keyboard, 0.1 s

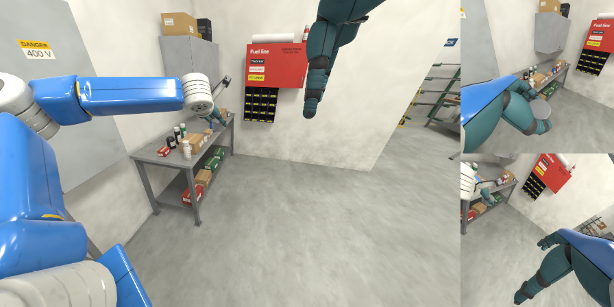R 129 52 253, 0 100 0, 44 0 90, 96, tips 15 -12 123, 21 106 124, 4 106 125. L -43 195 568, 51 72 47, 68 0 -74, 43, tips 14 -16 124, 21 -73 125, 4 -76 125. Base. Head 26 30. Camera 1748, 0 51 86, 100 0 0

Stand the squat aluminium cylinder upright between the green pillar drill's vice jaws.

R> a1 L> a1 x15 B 1 0 -0.2
